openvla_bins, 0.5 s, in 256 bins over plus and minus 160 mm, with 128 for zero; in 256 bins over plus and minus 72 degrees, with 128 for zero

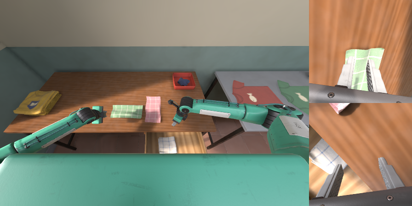R 151 126 744, -12 56 82, 51 -68 53, 62. L -366 82 769, 0 6 100, 0 -100 6, 22. Base. Head 0 54. Camera 1538, 0 -58 -81

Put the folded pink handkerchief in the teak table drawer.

86 81 167 131 116 100 159 128 128 128 128 128 128 51 128 128 128 128 128
